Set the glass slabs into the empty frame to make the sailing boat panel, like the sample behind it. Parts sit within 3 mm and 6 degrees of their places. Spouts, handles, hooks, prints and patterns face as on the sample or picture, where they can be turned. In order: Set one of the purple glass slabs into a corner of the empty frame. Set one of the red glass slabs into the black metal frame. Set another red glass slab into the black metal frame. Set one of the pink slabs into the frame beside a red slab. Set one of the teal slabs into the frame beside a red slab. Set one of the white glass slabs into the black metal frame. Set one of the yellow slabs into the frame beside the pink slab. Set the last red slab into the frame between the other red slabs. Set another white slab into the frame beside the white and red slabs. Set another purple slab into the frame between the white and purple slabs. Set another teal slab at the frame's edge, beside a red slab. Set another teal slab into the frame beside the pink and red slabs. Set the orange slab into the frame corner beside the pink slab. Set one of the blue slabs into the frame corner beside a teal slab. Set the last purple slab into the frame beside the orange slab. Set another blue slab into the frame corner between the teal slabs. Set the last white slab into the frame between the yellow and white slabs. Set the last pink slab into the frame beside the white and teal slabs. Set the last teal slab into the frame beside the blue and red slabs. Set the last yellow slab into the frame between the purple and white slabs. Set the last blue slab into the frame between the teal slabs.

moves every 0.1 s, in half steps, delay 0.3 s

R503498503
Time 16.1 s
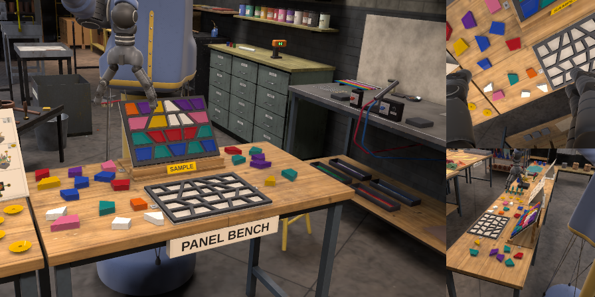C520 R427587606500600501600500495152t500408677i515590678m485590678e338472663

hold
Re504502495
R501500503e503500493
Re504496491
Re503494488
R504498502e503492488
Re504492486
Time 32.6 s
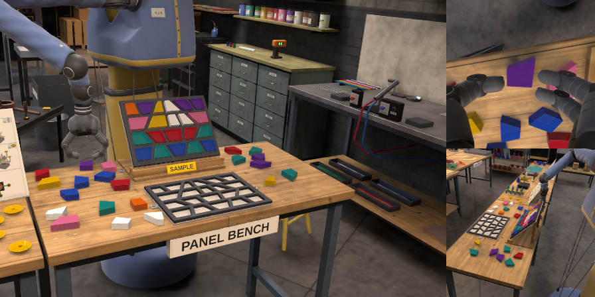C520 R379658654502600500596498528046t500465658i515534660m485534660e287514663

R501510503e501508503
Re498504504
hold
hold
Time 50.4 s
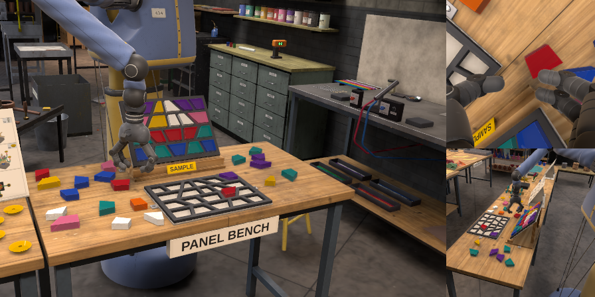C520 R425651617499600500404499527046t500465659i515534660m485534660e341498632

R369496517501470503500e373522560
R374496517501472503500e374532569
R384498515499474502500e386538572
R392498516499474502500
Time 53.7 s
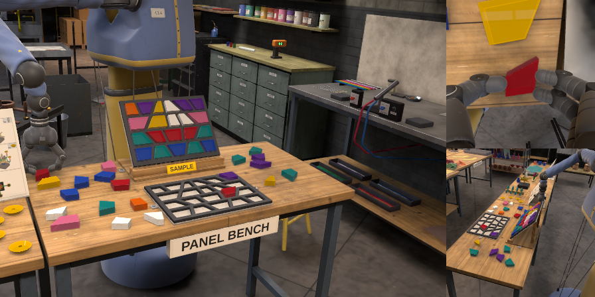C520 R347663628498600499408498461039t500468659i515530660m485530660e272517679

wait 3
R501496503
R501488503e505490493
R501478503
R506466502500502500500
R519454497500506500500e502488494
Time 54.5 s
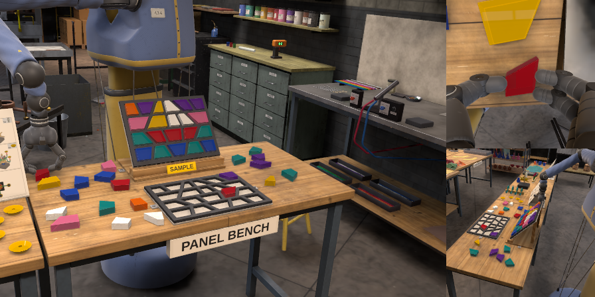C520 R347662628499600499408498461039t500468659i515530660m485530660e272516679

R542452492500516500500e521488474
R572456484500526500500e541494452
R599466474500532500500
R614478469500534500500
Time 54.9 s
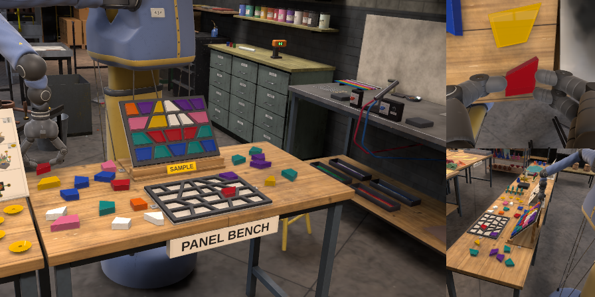C520 R351654627499600499406498466039t500468659i515530660m485530660e273514677

R621490468500534500500
R625494470500534500500
R622496473500534500500e608492417
R623496471498536499500e612488423
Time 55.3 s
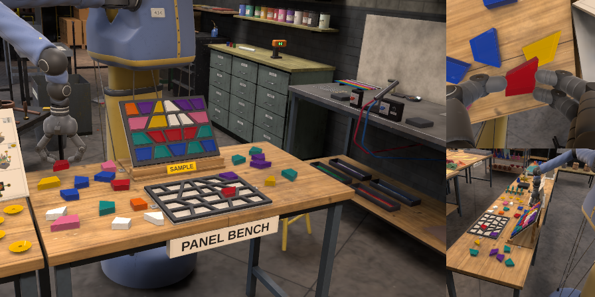C520 R378650619498600500400498494039t500468659i515530660m485530660e289513660

R623494469498536499500
R623494471498534499500
R623496469498534499500
R621496470499536497500
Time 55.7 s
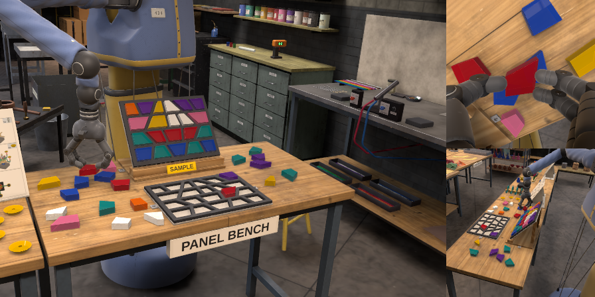C520 R401650613498600500401498517039t500468659i515530660m485530660e313511643

R625496470499536497500e615504459
R623496471500534500500
R625494470498534499500
R623496471498536499500
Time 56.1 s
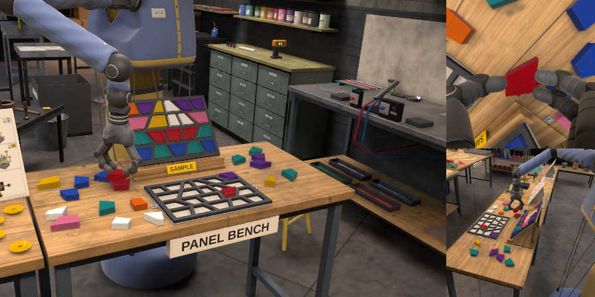C520 R427650605498600501409498542039t500468659i515530660m485530660e338512633

R621496470498536499500
R621496470498534499500e618518488
R623498471499534497500e625512491
R618502471498534499500e626514498
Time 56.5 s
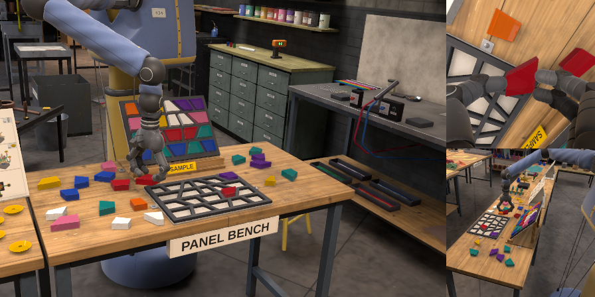C520 R453650598498600502424497564039t500468659i515530660m485530660e363515627

R601506475498532499500e609522504
R581512482498528499500e592524508
R550512488496520498500
R525506497496510498500
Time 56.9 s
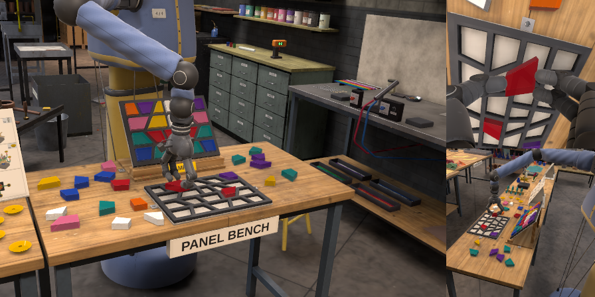C520 R478651591498600503442497582039t500468659i515530660m485530660e389517626

R506502502498504499500
hold
hold
hold
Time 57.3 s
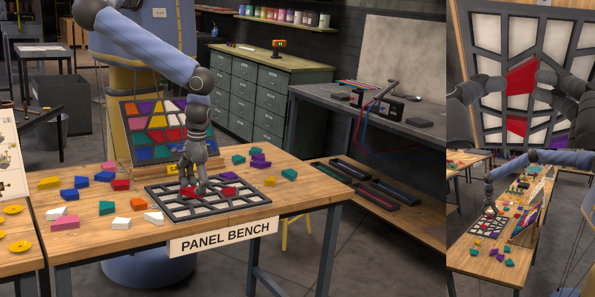C520 R486654589499600502451498587039t500468659i515530660m485530660e397520627

R499502502
R499510502
R498514504
R500514504
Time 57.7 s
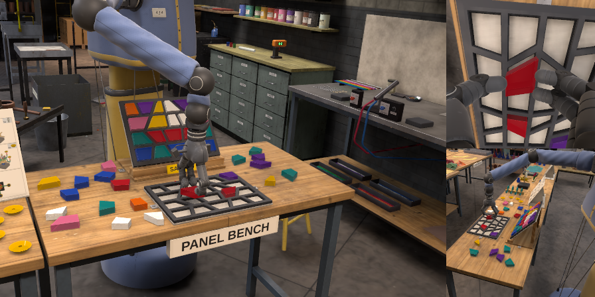C520 R486655589499600502451498587039t500468659i515530660m485530660e397520627

R501516503
R501514503
R500510504
R498506504
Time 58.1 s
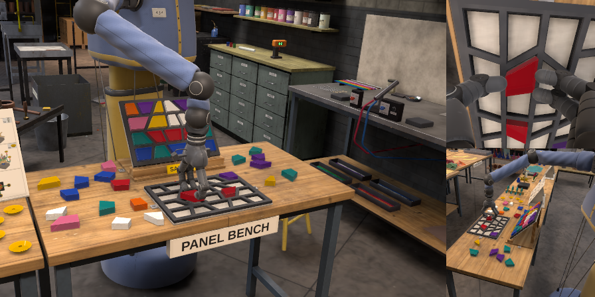C520 R486658588499600502451498587039t500468659i515530660m485530660e398523627

hold
hold
hold
R501498503t500505498i500496499m500496499
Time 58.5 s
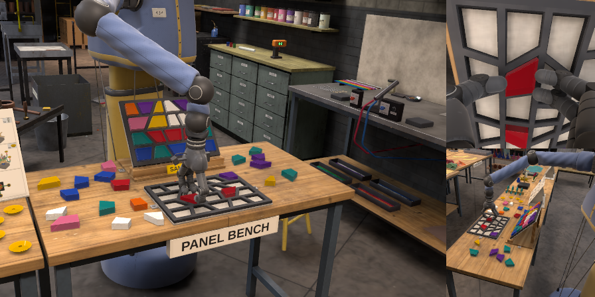C520 R486661589499600502451498587039t500468659i515530660m485530660e398524627

Rt500501500i500499500m500499500
Rt500498500i500502500m500502500
Rt500497500i500503500m500503500
R499488502t500496500i500504500m500504500
R497476501
R488466497
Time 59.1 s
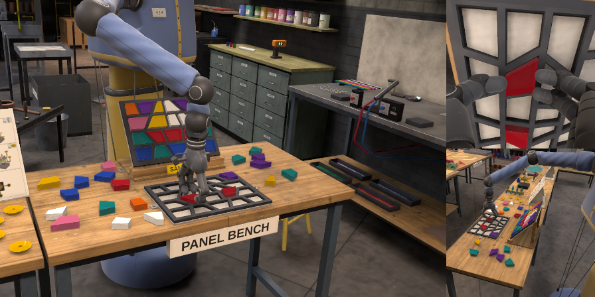C520 R486661589499600502451498587040t500468659i515530661m485530661e399524627

R473460491500502500500t500500499
R443462474
R415468458500504500500
R394480447
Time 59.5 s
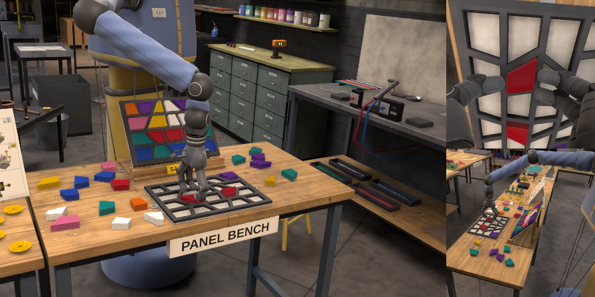C520 R484656588499600501451498587047t500465659i515534661m485533661e394521627

R382490440500504500500e429490499
R377496441
R377494441500504500500
R378494439500504500500
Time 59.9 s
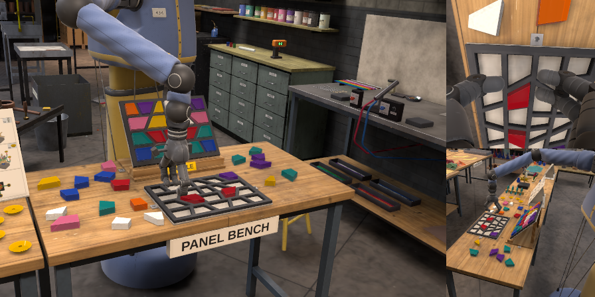C520 R465651578499600501453499588046t500465658i515534661m485534661e378517626

R378494439499504502500
R380496439499504502500
R378496439e463502506
R379502441500504500500e472504506
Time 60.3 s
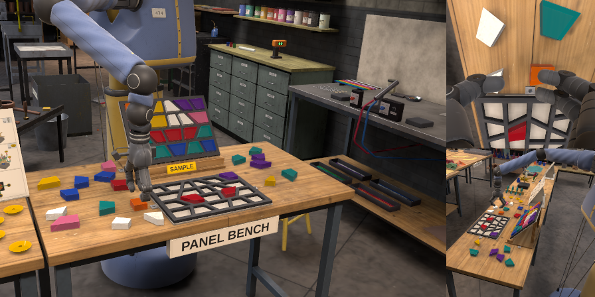C520 R436651563500600502456498590046t500465658i515534661m485534661e363516627

R383506443
R398514453499504502500
R420518463
R448516474497502501500
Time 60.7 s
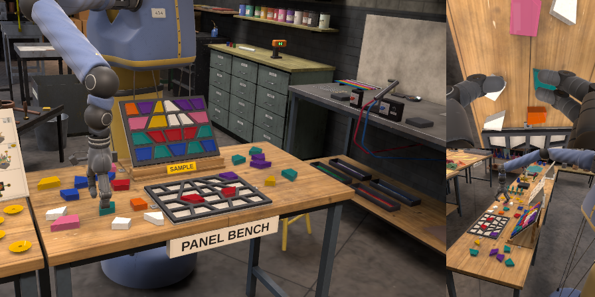C520 R413652551500600502458498591046t500465658i515534661m485534661e353516629

R474510489
R490502498
R497498503
hold
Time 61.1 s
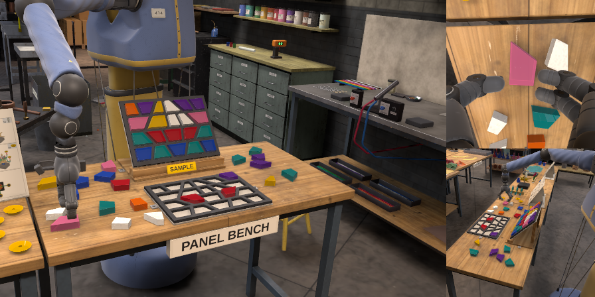C520 R398656543500600502459498591046t500465658i515534661m485534661e352520629

hold
R501504507
R502512512
R502518512
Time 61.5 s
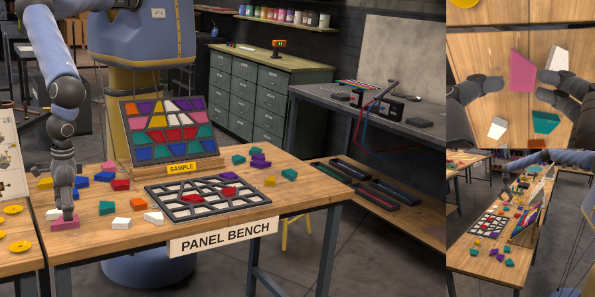C520 R397657543499600502459498591046t500465658i515534661m485534661e352520629

R501520509500502500500
R501516507
R502510505
hold
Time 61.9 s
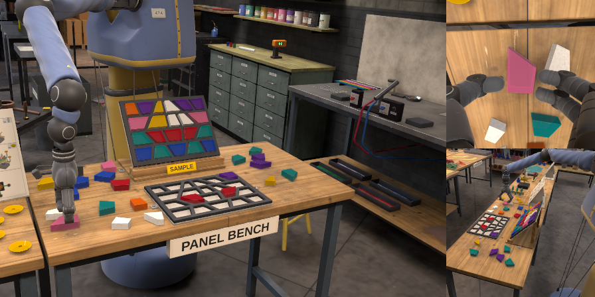C520 R397660544499600502460498591046t500465658i515534661m485534661e352522629

hold
hold
hold
Rt500503500i500497499m500495499
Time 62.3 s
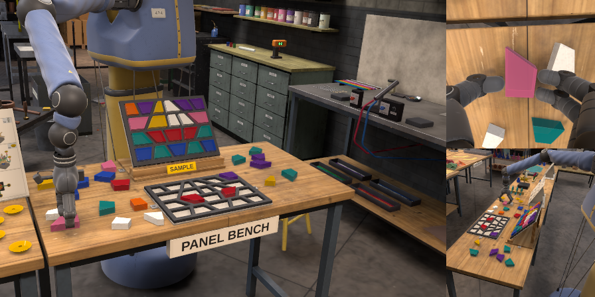C520 R397663544499600502460498592046t500465658i515534661m485534661e353523629

Rt500510500i500490499m500494499
Ri500495499
Rt500502500i500495500m500495500
Rt500501498i500497499m500498499
Rt500504497i500494498m500494498
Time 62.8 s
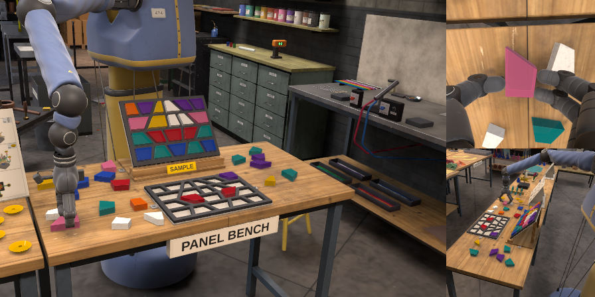C520 R397663544499600502460498592039t500469659i515530660m485530660e353523629

R499498502t500509496i500493497m500493497
Rt500510496i500493497
Rt500511496i500492497m500492497
hold
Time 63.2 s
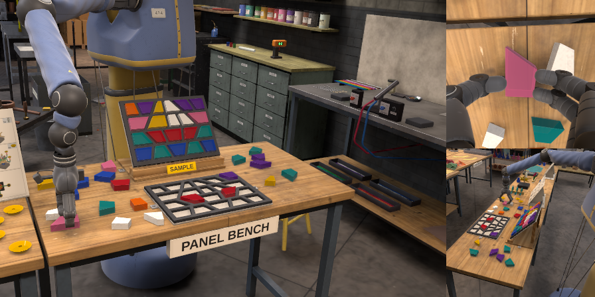C520 R397663544499600502460498592039t500468659i515529660m485530660e353523629

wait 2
R500496504
R500488504
R500478504
R504464506500508500500
R512452512500520500500
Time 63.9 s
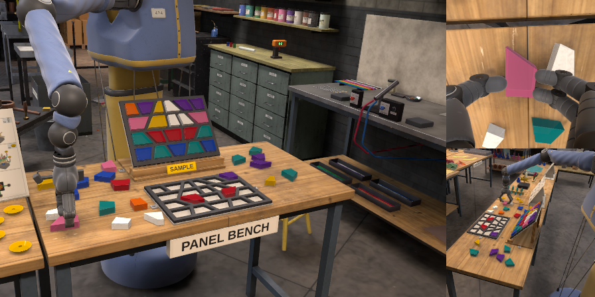C520 R397662544499600502460498592039t500468660i515529661m485530660e353523629

R529448525500544500500
R545454538500568500500e497496501
R559468546500580500500e504504500
R562480549500582500500e506512500
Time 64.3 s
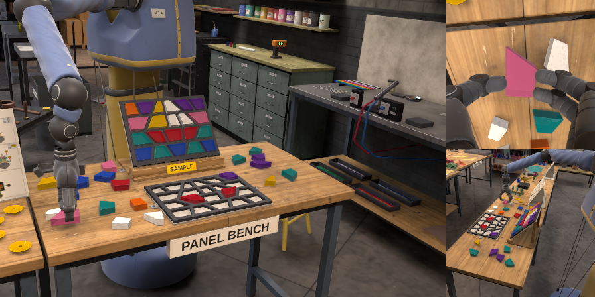C520 R399655546499600502470498596039t500468660i515529661m485530660e349519630

R565490551500582500500e511518500
R565494551501582498500e514522497
R567496554501582498500e516522498
R567494554501582498500e519522497
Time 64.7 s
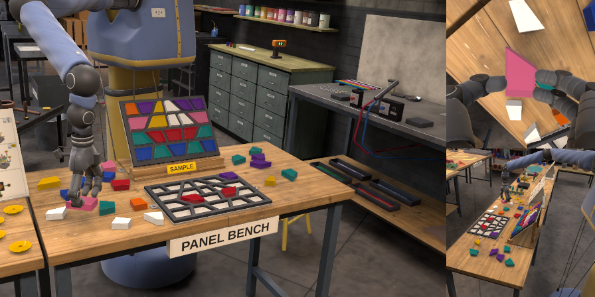C520 R413650556500600501535499594039t500468660i515529661m485530660e347520631

R567494552501580498500e520522498
R565496551500580500500e525524497
R565498553500582500500e528524496
R567496552501582498500e527524498
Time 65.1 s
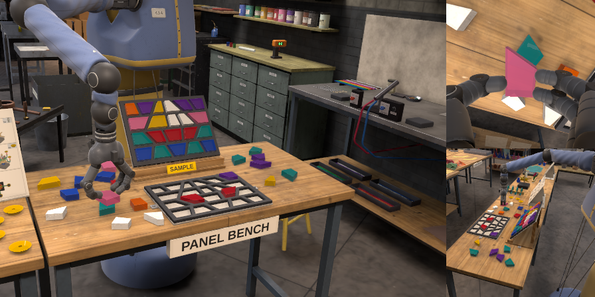C520 R428650566502600501583498556039t500468660i515529661m485530660e348523630

R567496554501580498500e529524497
R567496554500582500500e533526499
R567498554498582499500e538528496
R567500552501580498500e540526497
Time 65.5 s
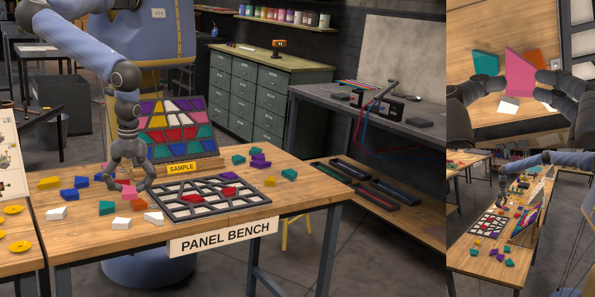C520 R440650576502600500600498507039t500468660i515529661m485530660e353527630

R564502550501582498500e540524497
R560506549500582500500
R551510543500576500500
R536510528501556498500
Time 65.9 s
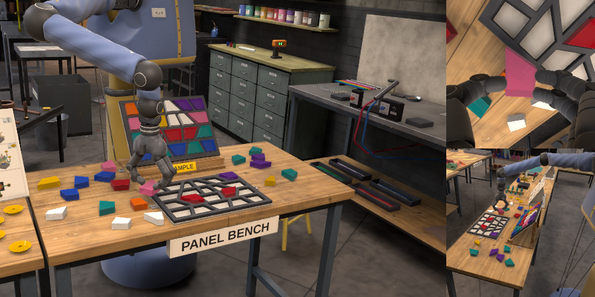C520 R455650586502600499586498449039t500468660i515529661m485530660e360532629

R517508516501532498500
R506502507
R500498504498502499500
hold
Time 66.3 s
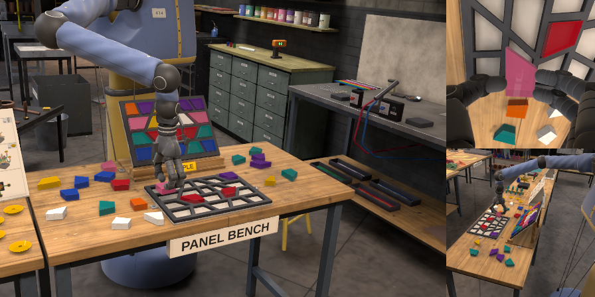C520 R464653593501600499552498415039t500468660i515529661m485530660e366537629

R500496504500500500500
hold
R500498504
R498500504
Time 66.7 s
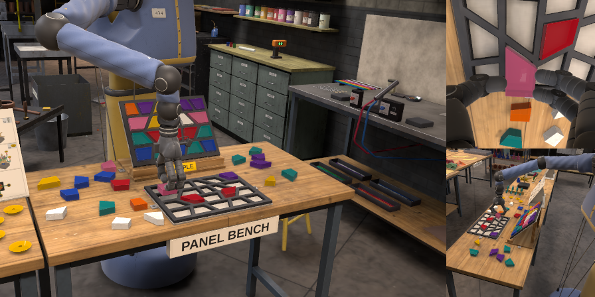C520 R465654593501600498549498413039t500468660i515529661m485530660e366537629

R498504504
R498506504
R500508504
R498508504
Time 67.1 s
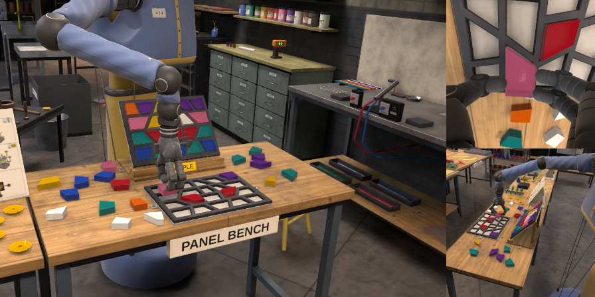C520 R465655594501600499549498413039t500468660i515529661m485530660e366538630

R498508504
R498508504
R500508504
R500508504
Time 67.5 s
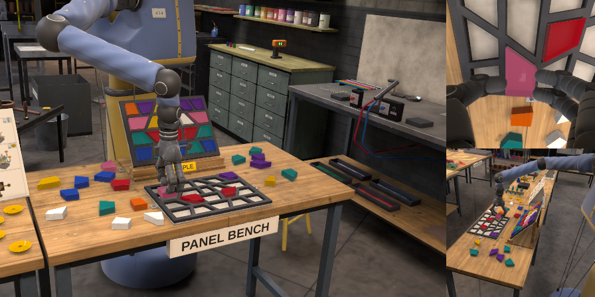C520 R464657594501600499549498413039t500468660i515529661m485530660e366539630

R501506503
R499504502t500511494m500493498
hold
hold
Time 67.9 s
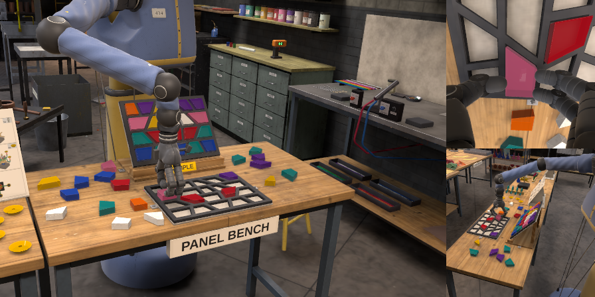C520 R464660594501600499549498413039t500468660i515529661m485529660e366540630

hold
R501498503499500502500t500506498i500496499m500496499
Rt500500501i500499500m500499500
R501500503t500498500i500502500m500502500
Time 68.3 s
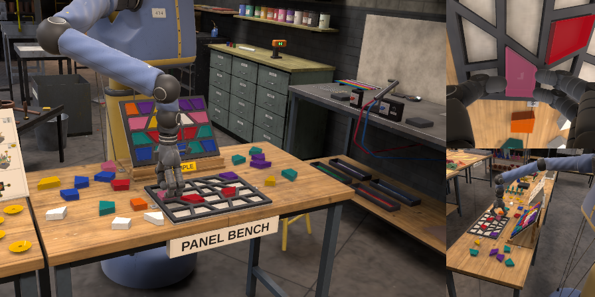C520 R464661594502600499549498413039t500469659i515530661m485530661e366541630

R498498504t500497500i500503500m500503500
R498490504t500496500i500505500m500505500
R497478501500498500500
R491466496500488500500i500502500m500502500e493480497
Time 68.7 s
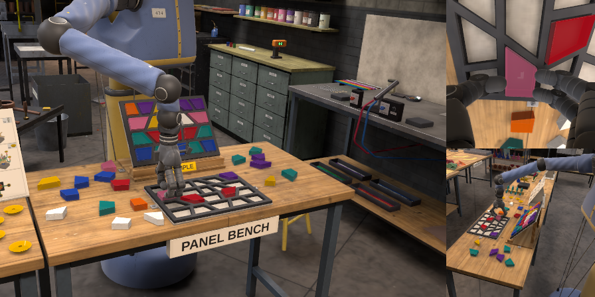C520 R464661594501600498549498413041t500467660i515531661m485531661e367541630

R476460490500476500500t500500499
R452458476500454500500
R425466462500434500500m500499499
R406478450500424500500i500499499
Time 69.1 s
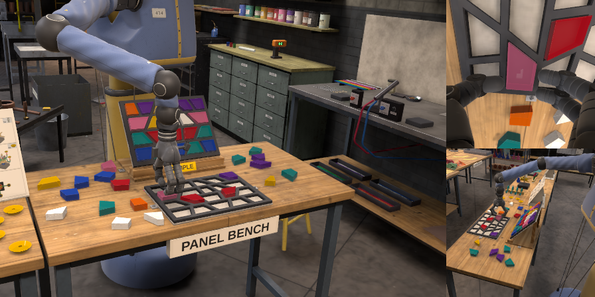C520 R461654592501600498560498420047t500465659i515534661m485534661e364537630

R399492445500424500500e446474506
R397500444501422503500e451476508
R403504447499424502500e458486508
R411512454500426500500e467490506
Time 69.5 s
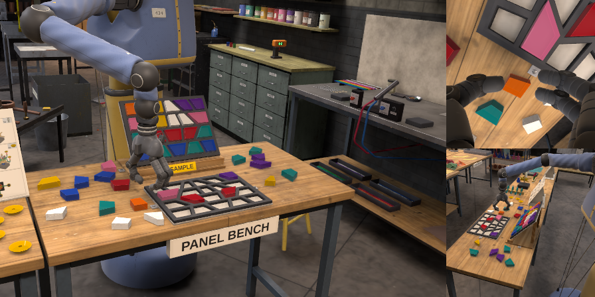C520 R440651581502600499593498464046t500465659i515533660m485533660e350530631

R419518460500430500500
R444516473499448502500
R469512485499470502500
R491506496497486501500
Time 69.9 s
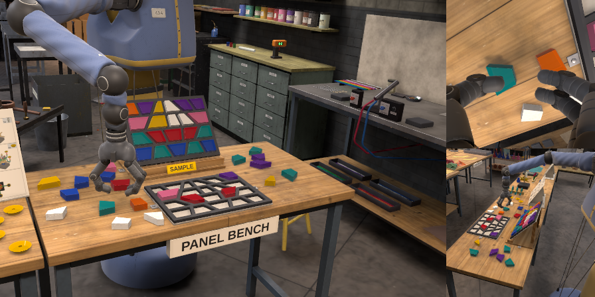C520 R422655571502600501599498516046t500465659i515533660m485533660e342527633

hold
R500496504500500500500
R499496502500500500500
R499496502
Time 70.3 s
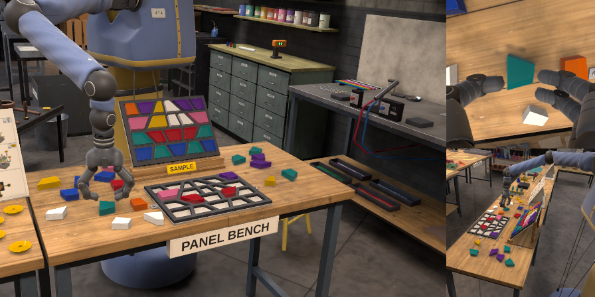C520 R420657570502600500597498526046t500465659i515533660m485533660e341527633

hold
R500502504
R500510506
R500516506
R500518504
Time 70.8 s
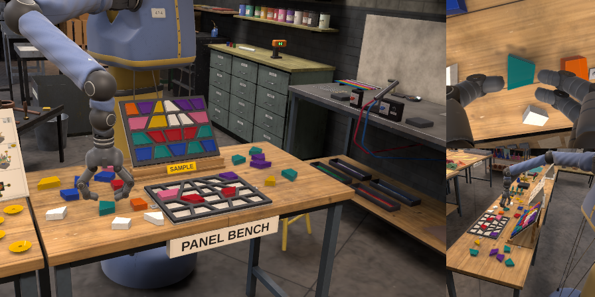C520 R419657570502600500597498526046t500465659i515533660m485533660e341527633

R500516504
R500512504
R499504502
hold
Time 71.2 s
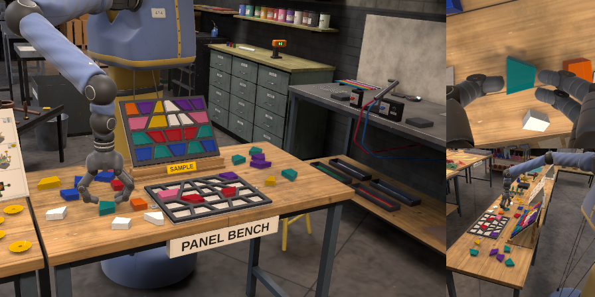C520 R420661570502600500597498526046t500465659i515533660m485533660e342529633

hold
Ri500499500m500499500
Rt500509500i500490500m500495500
Rt500510500i500495500
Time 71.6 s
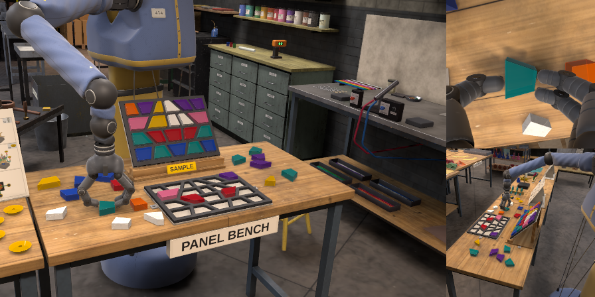C520 R420663570502600500597498526046t500465659i515533660m485533660e342530633

Rt500506500i500495500m500495500
Rt500500499i500499500m500499500
Rt500503497i500496498m500496498
Rt500507496i500493497m500494497
Rt500510495i500492497m500493497
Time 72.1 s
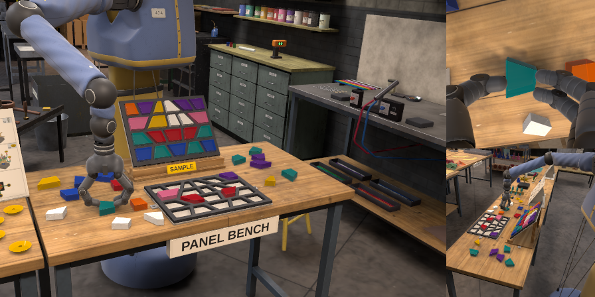C520 R419662570502600500597498526039t500468660i515530661m485530660e342530633

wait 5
R500490504
R500482504
R506468502500496500500
R514456504500488500500
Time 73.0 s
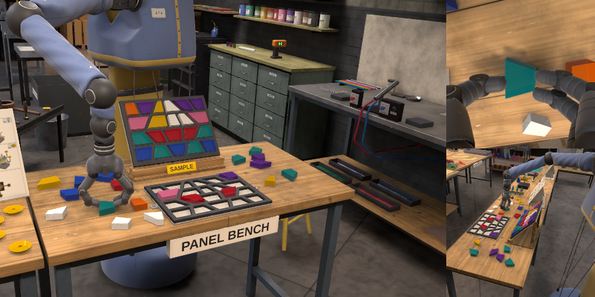C520 R419663570502600500597498526039t500468659i515529660m485530660e342529633

R536450506500470500500
R563452509500450500500
R594462509500434500500e581484477
R615476511501422503500
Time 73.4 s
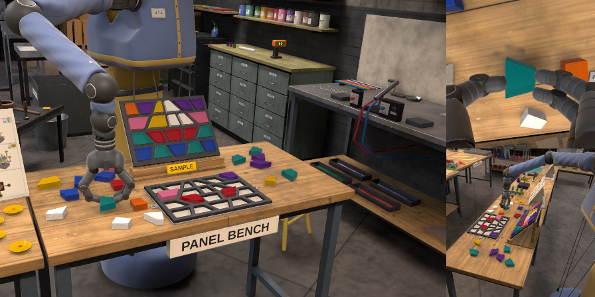C520 R423655570502600500593498536039t500468659i515529660m485530660e342526632

R625486513501420503500
R626494513500420500500
R624496515500418500500
R624494515500418500500e630496495
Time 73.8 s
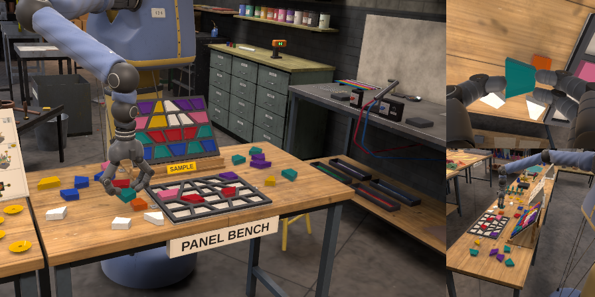C520 R442650572501600502567498574039t500468659i515530660m485530660e361523628

R626496515498420499500e634492499
R626498513498420499500
R609504513500424500500
R593510510500428500500
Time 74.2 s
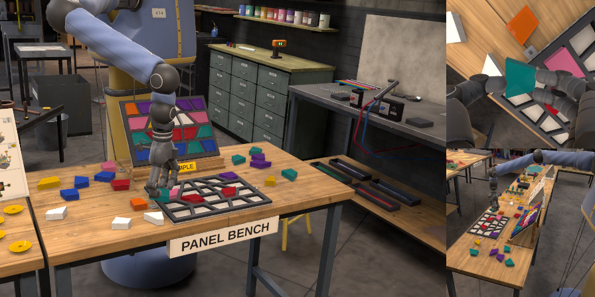C520 R472650574500600502505498600039t500468659i515529660m485530660e387522626

R562512508498448499500
R530508506498470499500
R509502504498486499500
R503498503
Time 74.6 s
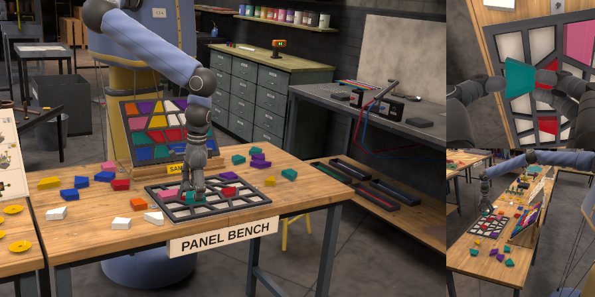C520 R491652575499600503459497591039t500468659i515529660m485530660e409522629

hold
hold
R500502504
R500510504
